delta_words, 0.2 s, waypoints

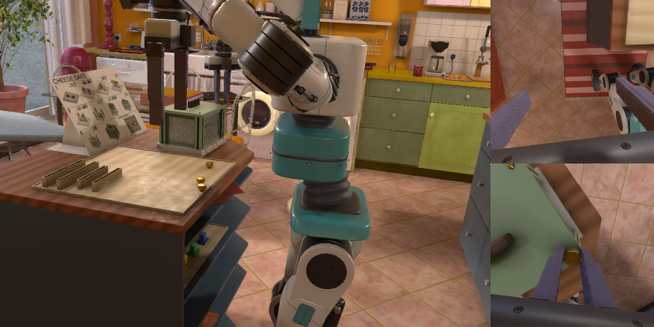R -74 325 1715, 0 100 0, 88 0 47, 24. L -135 185 847, 0 100 0, 16 0 99, 128. Base. Camera 1356, 2 32 95, 100 -5 0

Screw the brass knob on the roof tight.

R right 0 cw 26 close 2 L right 0 B500500500
